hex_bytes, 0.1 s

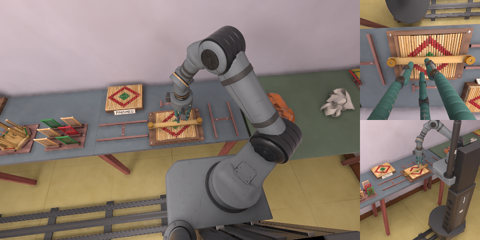R 8 762 438, 1 100 0, -69 1 -73, 38. Base. Head -6 61. Camera 860, 0 87 49, 100 0 0

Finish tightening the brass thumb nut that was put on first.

76D89180A803802720B45800800800800800
